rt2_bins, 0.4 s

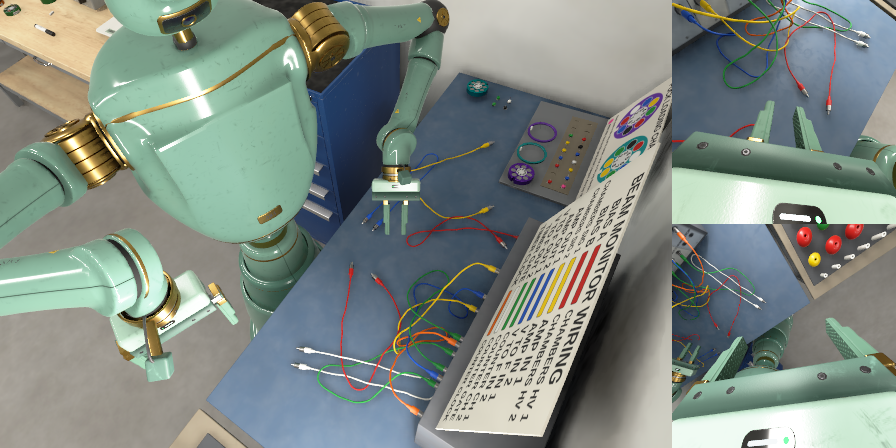R 419 -223 405, 0 0 -100, 0 -100 0, 110. L 287 242 97, 55 -44 -71, -62 -78 0, 28. Base. Camera 749 -115 993, -52 23 -82, 55 83 -11

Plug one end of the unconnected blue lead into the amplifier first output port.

0 128 128 128 128 128 128 0 86 147 117 130 129 71 191 128 128 128
